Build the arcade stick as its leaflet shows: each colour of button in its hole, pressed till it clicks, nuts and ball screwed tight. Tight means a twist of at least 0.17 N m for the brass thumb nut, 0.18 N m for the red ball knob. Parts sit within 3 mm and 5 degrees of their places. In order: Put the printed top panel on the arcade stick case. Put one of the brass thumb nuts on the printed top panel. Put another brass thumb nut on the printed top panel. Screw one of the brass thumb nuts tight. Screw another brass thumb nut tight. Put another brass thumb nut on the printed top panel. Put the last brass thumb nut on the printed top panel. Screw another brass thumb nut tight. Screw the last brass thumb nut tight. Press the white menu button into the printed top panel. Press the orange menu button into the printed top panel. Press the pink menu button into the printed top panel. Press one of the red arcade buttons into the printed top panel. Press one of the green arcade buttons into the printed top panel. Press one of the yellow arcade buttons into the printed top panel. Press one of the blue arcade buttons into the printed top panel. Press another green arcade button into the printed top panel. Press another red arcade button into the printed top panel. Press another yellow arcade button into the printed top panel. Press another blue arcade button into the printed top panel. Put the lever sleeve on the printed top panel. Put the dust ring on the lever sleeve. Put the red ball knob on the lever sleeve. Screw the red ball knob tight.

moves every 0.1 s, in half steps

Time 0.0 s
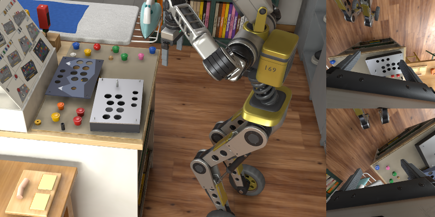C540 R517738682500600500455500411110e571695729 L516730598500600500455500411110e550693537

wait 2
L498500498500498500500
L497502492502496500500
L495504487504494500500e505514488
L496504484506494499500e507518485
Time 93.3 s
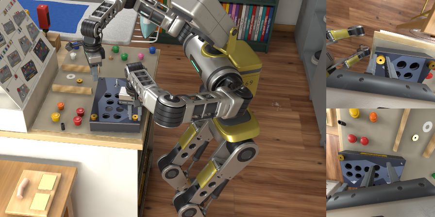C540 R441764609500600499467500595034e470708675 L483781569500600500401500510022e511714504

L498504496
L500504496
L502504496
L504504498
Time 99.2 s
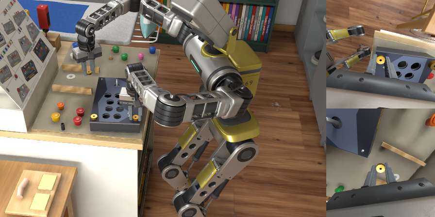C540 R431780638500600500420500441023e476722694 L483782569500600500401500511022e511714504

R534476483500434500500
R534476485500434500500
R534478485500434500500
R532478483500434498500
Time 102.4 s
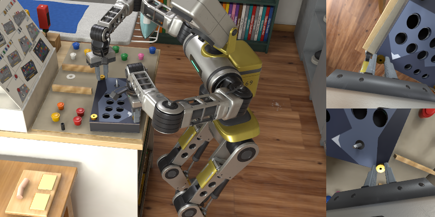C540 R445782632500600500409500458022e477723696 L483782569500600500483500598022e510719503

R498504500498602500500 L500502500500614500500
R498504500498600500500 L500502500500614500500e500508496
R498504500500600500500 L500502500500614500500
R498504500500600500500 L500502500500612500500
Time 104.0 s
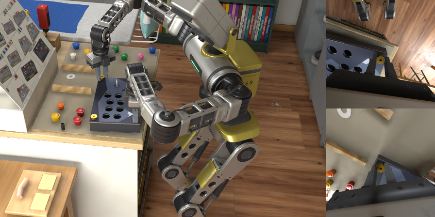C540 R445782632500600500584500555022e478719696 L483782569500600500492500400022e509728502

R500504500498600500500 L500502498500612500500e500504500
R500504500500600500500 L500502500500612500500
R500504500500594500500e500494498 L500502500500604500500
R500504500500560500500 L500502500502564500500
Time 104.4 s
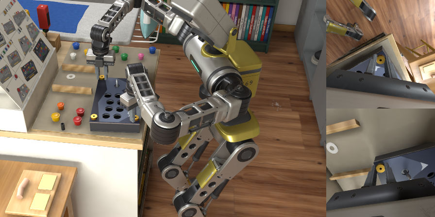C540 R445782632500600500600500494022e478717696 L483782569500600500428500430022e509729502

R500504500500522500510 L500504500500522500510
R500504500500504500509 L500502500500504500509
hold
L500500500
hold
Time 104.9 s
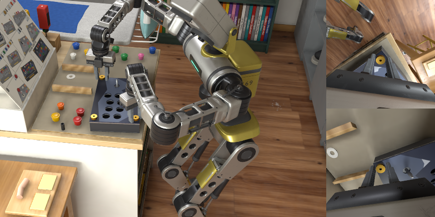C540 R445783632500600500599500485031e478717695 L483783569500600500421500438031e509730502

hold
R500498500500454500500 L500498500500452500500
R500496500500406500500 L500496500500406500500
R500498500500390500500e500500500 L500498500500390500500e502486500
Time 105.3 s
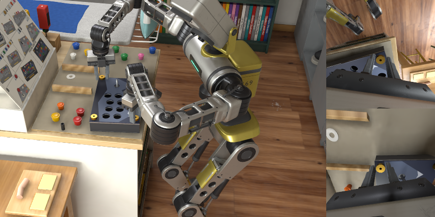C540 R445782632500600500596500529031e478718696 L483782569500600500456500410031e509729502

R500500500500388500500 L500500500500388500500
R500500500500388500500 L500498500500388500500
R500500500500388500500 L500500500500388500500
R500500500500388500500 L498500500500388500500
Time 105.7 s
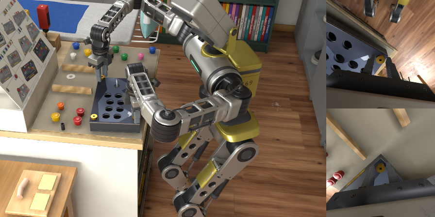C540 R445782632500600500541500591031e478719696 L483782569500600500539500408031e509727502

R500500500500388500500e500500500 L500500500500388500500
R498500500500388500500 L500500500500388500500
R500500500500388500500 L500500500502390500500
R500500500500390500500 L500500500502390500500e502488502
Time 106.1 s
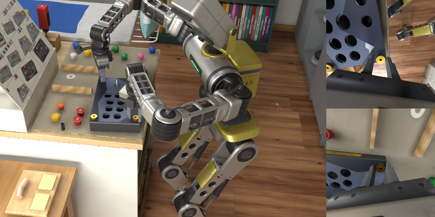C540 R445782632500600500469500595031e478720696 L483782569500600500591500458031e510726502

R500500500500390502500 L500500500500388500500
R500500500500388502500e500502500 L500500500500388500500
R500500500500388500500 L500500502500388500500
R500500500500388500500 L500500500500388500500
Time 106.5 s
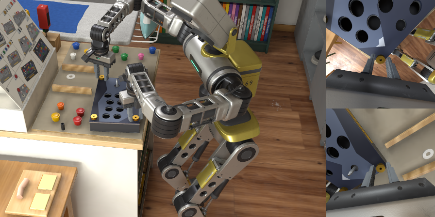C540 R445782632500600500408500540031e478721696 L483782569500600500592500540031e510723502

R500502502502388500500 L500500500500388500500e502484502
R500500500500388500500 L500500500500388500500
R500500498500388500500e500500500 L500500500500390500500
R500500500500390500500 L500500500500390498500
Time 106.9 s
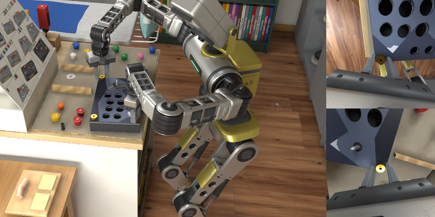C540 R445782632500600500409500458031e477722697 L483782569500600500531500595031e510720503

R500500500500388500500 L500500500500388500500
R500500500500388500500 L500500500500388500500
R500500500500390500500e500500500 L500500500500388500500e504480502
R500500500502388500500 L500500500500388500500
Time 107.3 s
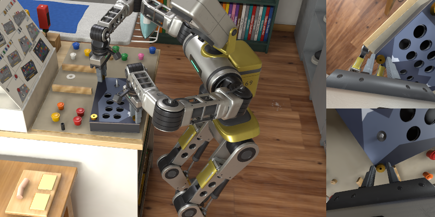C540 R445782632500600500471500404031e477723697 L483782569500600500449500586031e511717503

R500500500502388500500 L500500500500388500500
R500500500500388500500 L500500500500388500500
R500500500500396500500e500500500 L500500500500396500500
R500500500500436500500 L500500500500436500500
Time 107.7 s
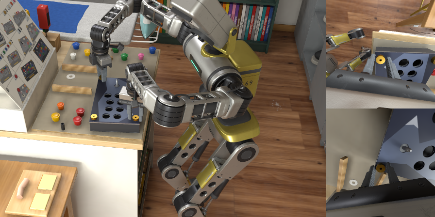C540 R445782632500600500551500414031e477724697 L483782569500600500402500521031e511714504

R500500500500478500488 L500500500500478500488
hold
hold
hold
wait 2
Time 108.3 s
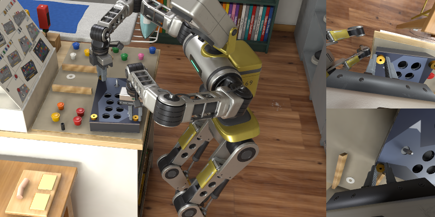C540 R445782632500600500559500419023e477724697 L483782569500600500401500511023e511714504

R500500500500546500500 L500500500500546500500
R500500500500594500500 L500500500500594500500
R500500500500610500500e500494498 L500500500500610500500
R500500500500610500500 L500500500500612500500
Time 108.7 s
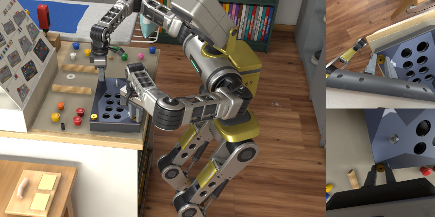C540 R445782632500600500497500400023e477724697 L483782569500600500429500570023e511716503

R500500500500612500500 L500500500500612500500e498510498
R500500500500612500500 L500500500500612500500
R500500500500612500500 L500500500500612500500
R500500500500612500500e500494498 L500500500500612500500
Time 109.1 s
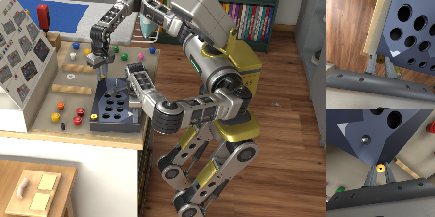C540 R445782632500600500423500436023e477723696 L483782569500600500505500600023e510719503

R500500500500612500500 L500500500500612500500
R500500500500612500500 L500500500500612500500
R500500500500612500500e502496502 L500500500500612500500
R500500500500612500500 L500500500500612500500
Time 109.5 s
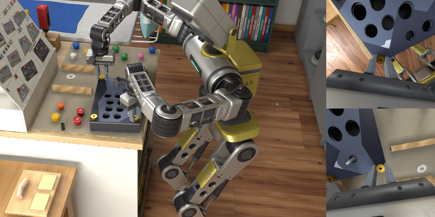C540 R445782632500600500401500515023e477722696 L483782569500600500578500562023e510722502

R500500500500612500500e502492500 L500500498500610500500e500504498
R500500500500612502500 L500500498500610500500
R500500500500612502500 L500500498500612500500
R500500500500612500500e502492500 L500500498500612500500
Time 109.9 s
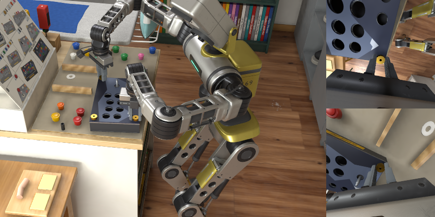C540 R445782632500600500437500578023e478721696 L483782569500600500600500493023e510724502

R498500500500612500500 L500500498500612500500
R498500500500612500500 L500500498500612500500
R498500500500612500500 L500500498500612500500
R498500500500610500500e502492498 L500500498500612500500e498502498
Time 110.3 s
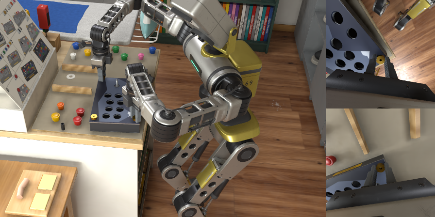C540 R445782632500600500517500599023e478720696 L483782569500600500561500421023e509727502

R498500500500612500500 L500500500500612500500
R498500500500612500500 L500500500500612500500
R500500500500612500500 L500500500500612500500
R500500500500612500500e500490496 L500500500500612500500
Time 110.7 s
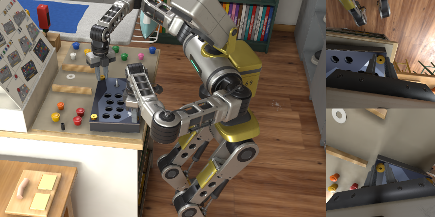C540 R445782632500600500585500553023e478719696 L483782569500600500481500402023e509728502

R500500500500612500500 L500500500502612500500
R500500500500604500500 L500500500502604500500
R500500500500564500500 L500500500500564500500
R500500500500522500510 L500500500500522500510
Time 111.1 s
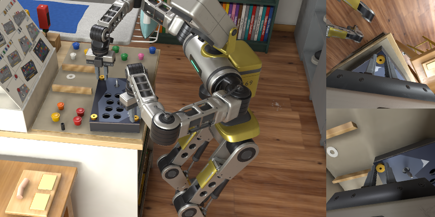C540 R445782632500600500599500485023e478717695 L483782569500600500422500438024e509730502

R500500500500504500508 L500500500500504500508
hold
hold
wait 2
R500500500500452500500 L500500500500452500500e502488498
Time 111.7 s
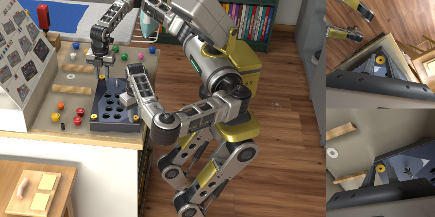C540 R445782632500600500599500484031e478717695 L483782569500600500422500438031e509730502

R500500500500406500500e500500500 L500500500500406500500
R500500502500390500500 L500500500500390500500
R500500500500388500500 L500500500500388500500
R500502500500388500500 L500500500500388500500
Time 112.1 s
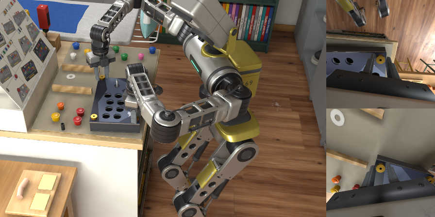C540 R445782632500600500587500548031e478719696 L483782569500600500476500403031e509728502

R500500500500388500500e500502500 L500500500500388500500
R500500500500388500500 L500500500500388500500
R500500500500388500500 L500500500500388500500
R500500500500390500500 L500500500500390500500
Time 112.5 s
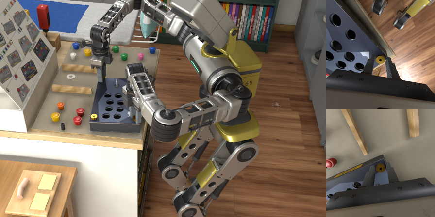C540 R445782632500600500521500598031e478720696 L483782569500600500557500418031e509727502

R500500500500390500500e500500500 L500500500502390500500
R500500500500388500500 L500500500502388500500
R500500500500388500500 L500500500500388500500e502484500
R500500500500388500500 L500500500500388498500
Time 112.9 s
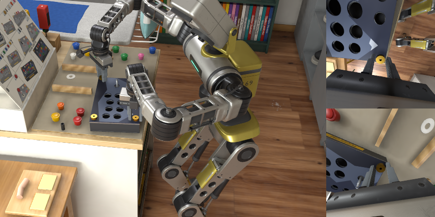C540 R445782632500600500441500581031e477721696 L483782569500600500599500488031e510724502

R500500500500388500500 L500498500500388500500
R500500500500388500500 L500500500500388500500
R500500500500388500500e502498502 L500500500500388500500
R500500500500388500500 L500500500500388500500
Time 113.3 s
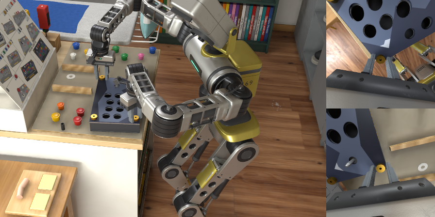C540 R445782632500600500400500499031e477722696 L483782569500600500567500574031e510722502

R500500500500388500500 L500500500500390500500e502482504
R500500500500390500500 L500500500500390498500
R500500500500390500500 L500498500500388500500
R500500500500388500500 L500500500500388500500
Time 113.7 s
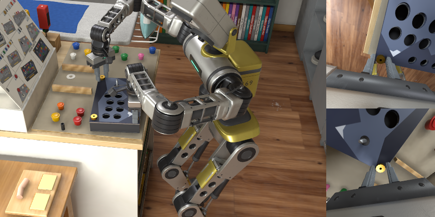C540 R445782632500600500434500425031e477723697 L483782569500600500489500599031e510719503

R500500500500388500500e500500500 L500500500500388500500
R500500500500388500500 L500500500500388500500
R500500500502388500500 L500500500500388500500
R500502502502388500500 L500500500500388498500e504480504
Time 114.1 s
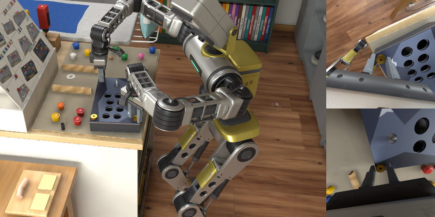C540 R445782632500600500513500401031e477724697 L483782569500600500418500558031e511716503

R500500500500396500500 L500500500500396500500
R500500500500436500500 L500500500500436500500
R500500500500478500489 L500500500500478500489
hold
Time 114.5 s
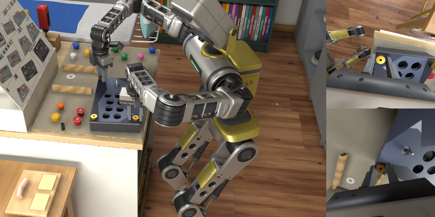C540 R445782632500600500559500419022e477725697 L483782569500600500401500511023e511714504

hold
L500500500
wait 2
R500500500500546500500e500490498 L500500500500548500500
R500500500500594500500 L500500500500594500500
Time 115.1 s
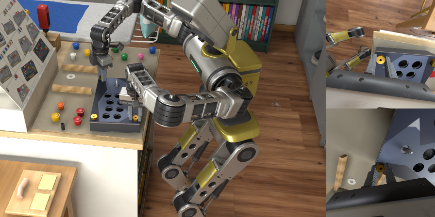C540 R445782632500600500555500417023e477724697 L483782569500600500401500516023e511714504

R500500500500610500500 L500500500500610500500
R500500500500612500500 L500500500500610500500
R500500500500612500500e500492498 L500500500500612500500
R500500500500612500500 L500500500500612500500
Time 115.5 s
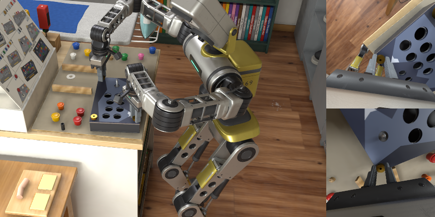C540 R445782632500600500466500406023e477723696 L483782569500600500454500589023e510718503

R500500500500612500500 L500500500500612500500
R500500500500612500500 L500500500500612500500
R500500500500612500500e500494498 L500500500500612500500
R500500500500612500500 L500500500500612500500e500504498
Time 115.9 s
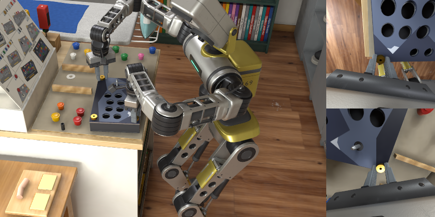C540 R445782632500600500407500464023e477722696 L483782569500600500536500593023e510722503

R500500500500612500500 L500500500500612500500
R500500500500612500500 L500500500500612500500
R500500500500610500500e502492500 L500500498500610500500
R500500500500610502500 L500500498502610500500
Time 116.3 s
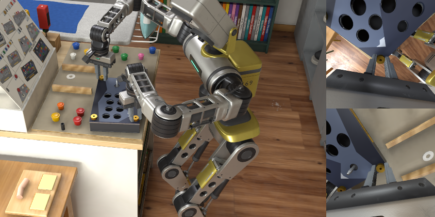C540 R445782632500600500411500545023e477721696 L483782569500600500594500535023e510723502

R500500500500612502500 L500500498502612500500
R500500500500612500500 L500500498500612500500
R500500500500612500500e502492500 L500500498500612502500e498504500
R500500500500612500500 L500500498500612502500
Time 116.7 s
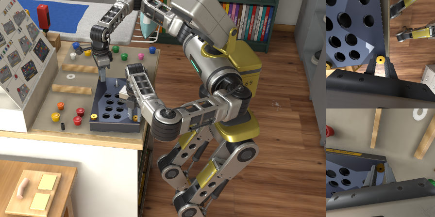C540 R445783632500600500475500597023e478720696 L483782569500600500588500453023e510726502

R500500500500612500500 L500500498500612502500
R500500500500612500500 L500500498500612500500
R500500500500612500500e502490498 L500500500500612500500
R500500500500612500500 L500500500500612502500
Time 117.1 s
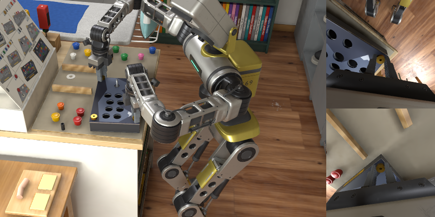C540 R445783632500600500556500583023e478719696 L483782569500600500523500403023e509728502

R500500500500612500500 L500500500500612502500e500502500
R500500500500612500500 L500500500500612500500
R500500500500612500500 L500500500500612500500
R500500500500604500500e500494498 L500500500500604500500
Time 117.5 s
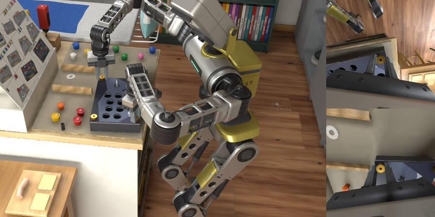C540 R445783632500600500599500513023e478718696 L483782569500600500442501418023e509729502

R500500500500564500500 L500500500500564502500
R500500500500522500510 L500500500500522502510
R500500500500504500508 L500500500500504500508
hold
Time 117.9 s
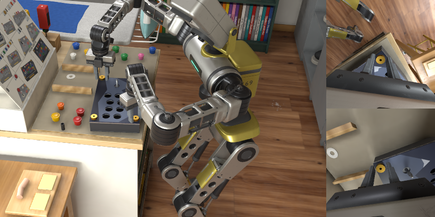C540 R445783632500600500599500484030e478717695 L483782569500600500421500438032e509730502

hold
hold
hold
R500500500500452500500 L500500500500452500500
R500500500500406500500 L500500500500406500500
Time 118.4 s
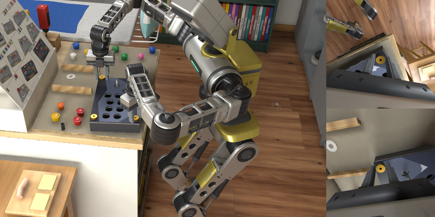C540 R445783632500600500600500509031e478718696 L483782569500600500439500421031e509730502

R500500500500390500500e500500500 L500500500500390500500
R500500500500388500500 L500500500500388500500
R500500500500388500500 L500500500500388500500e502486498
R500500500500388500500 L500500500500388498500
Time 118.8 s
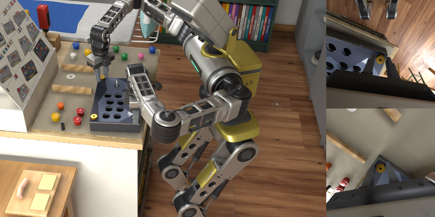C540 R445783632500600500560500580031e478719696 L483782569500600500518500402031e509728502

R500500500500388500500 L500500500500388498500
R500500500500388500500 L500500500500388500500
R500500500500390500500e500500500 L500500500500390500500
R500500500500390500500 L500500500500390500500
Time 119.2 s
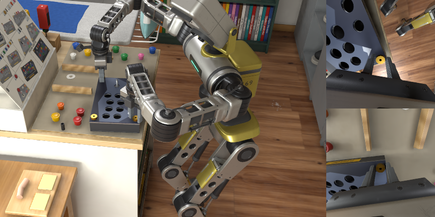C540 R445783632500600500490500600031e478720696 L483783569500600500580500440031e509726502

R500500500500388500500 L500500500500388500500
R500500500500388500500 L500500500500388500500e502486500
R500500500500388500500 L500500500500388500500
R500500500500388500500e500502500 L500498500500388500500
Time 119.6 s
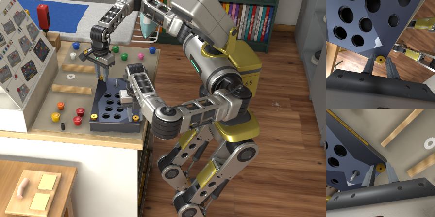C540 R445783632500600500413500550031e477722696 L483783569500600500595500530031e510724502

R500500500500388500500 L500500500500388500500
R500500500500388500500 L500500500500388500500
R500500500500388500500e500502502 L500500500500388500500e502484502
R500500500500390500500 L500500500500390500500
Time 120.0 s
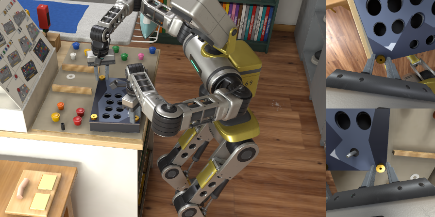C540 R445782632500600500405500468031e477722696 L483782569500600500541500591031e510722502

R500500500500390500500 L500500500500390500500
R500502500500388500500 L500500500500388500500
R500500500500388500500e500500500 L500500500500388500500
R500500500500388500500 L500500500500388500500
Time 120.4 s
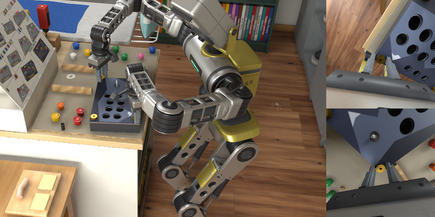C540 R445783632500600500461500408031e477723697 L483783569500600500459500591031e510719503

R500498500500388500500 L500500500500388500500e504480502
R500500502502388500500 L500500500500388500500
R500500500502388500500 L500500500500388500500
R500500500500396500500e500500500 L500500500500396500500
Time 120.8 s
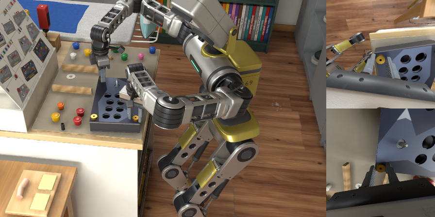C540 R445782632500600500534500406031e477724697 L483783569500600500408500539031e511715504

R500500500500436500500 L500500500500436498500
R500500500500478500489 L500498500500478500489
hold
L500500500
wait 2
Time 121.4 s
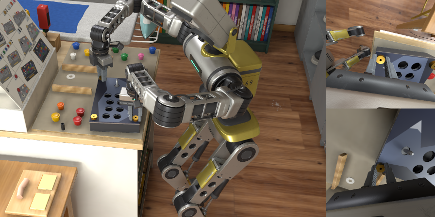C540 R445782632500600500559500419023e477724697 L483782569500600500401500511023e511714504

hold
R498500500500546500500 L500500500500546500500
R498500500500594500500 L500500500500594500500
R498500500500612500500e500492498 L500500500500610500500
